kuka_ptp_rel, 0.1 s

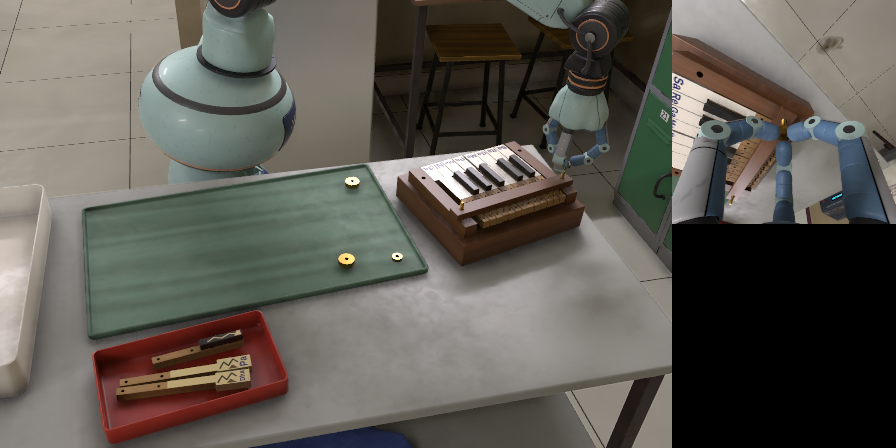R joints 30 52 50 5 70 30, 563 -336 113, 0 0 -100, 47 -88 1, 12, tips 0 -14 132, 11 6 132, -12 7 132. Torso joints 251. Base. Camera 192 -1398 818, -2 78 -63, 100 4 1

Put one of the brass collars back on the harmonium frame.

PTP_REL {A1 -0.02, A2 0.39, A3 -0.07, A4 0.00, A5 -0.32, A6 -0.01}
GRIP(0.0)
